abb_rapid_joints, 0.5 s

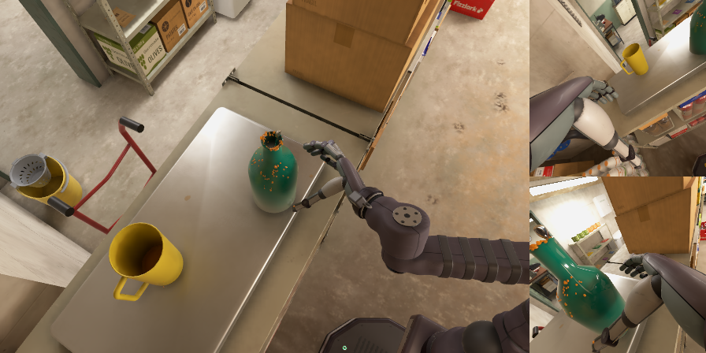R joints -24 -6 -5 112 -86 47 151, 636 -258 1430, 82 25 -51, 30 -96 0, 114, tips 15 -32 133, 21 118 134, 4 119 133, -13 119 131, -29 118 114. L joints -28 14 28 39 -50 109 22, 456 194 1588, 0 0 -100, -100 0 0, 114, tips 15 24 137, 21 -109 141, 4 -109 140, -13 -110 136, -28 -111 118. Torso joints 587. Camera 522 43 2123, 24 -34 -91, -86 -51 -4
T_ROB_R: MoveAbsJ [-23.6,-6.0,-5.0,112.3,-85.8,47.1,150.6], vmax, fine, tool0;
T_ROB_R: g_MoveTo 114.2;
T_ROB_R: Set_thumb [15.3,-32.0,132.7];
T_ROB_R: Set_index [20.7,118.3,134.4];
T_ROB_R: Set_middle [4.1,119.5,133.4];
T_ROB_R: Set_ring [-12.5,119.3,130.8];
T_ROB_R: Set_little [-29.0,117.5,114.2];
T_ROB_L: MoveAbsJ [-27.8,14.3,27.6,38.7,-50.5,108.8,21.5], vmax, fine, tool0;
T_ROB_L: g_MoveTo 114.2;
T_ROB_L: Set_thumb [15.1,24.4,137.4];
T_ROB_L: Set_index [21.0,-109.2,140.6];
T_ROB_L: Set_middle [4.0,-109.3,140.5];
T_ROB_L: Set_ring [-12.5,-110.0,135.9];
T_ROB_L: Set_little [-28.1,-111.1,118.1];
Set_torso [586.9];

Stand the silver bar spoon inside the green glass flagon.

T_ROB_R: MoveAbsJ [-22.4,3.3,-5.7,105.5,-88.1,44.8,154.2], vmax, fine, tool0;
T_ROB_R: Set_thumb [15.1,-17.6,138.8];
T_ROB_R: Set_index [20.7,109.0,138.4];
T_ROB_R: Set_middle [4.1,112.4,136.9];
T_ROB_R: Set_ring [-12.5,117.7,131.9];
T_ROB_R: Set_little [-29.1,118.3,113.8];
T_ROB_L: MoveAbsJ [-27.8,14.2,27.6,38.7,-50.5,108.8,21.5], vmax, fine, tool0;
